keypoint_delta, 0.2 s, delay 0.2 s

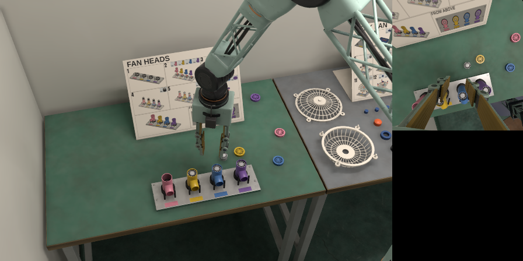R 38 1225 991, -1 100 0, 99 1 -17, 52. Base. Camera 2144, -1 75 66, 100 1 0

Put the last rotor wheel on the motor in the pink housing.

R540541545507501515498499485 B500500500
